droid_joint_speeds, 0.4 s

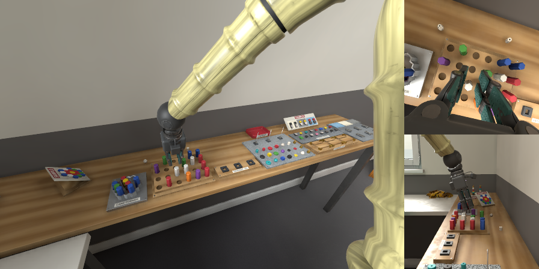R joints 153 9 34 121 -53 -34 61, 632 4 96, 29 5 -95, 14 -99 -1, 26. Torso joints 461. Camera 138 -18 511, 83 -16 -53, -19 -98 0

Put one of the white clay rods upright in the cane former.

[-0.01, -0.01, -0.02, 0.01, -0.01, 0.03, 0.01, 0.76, 0.001]
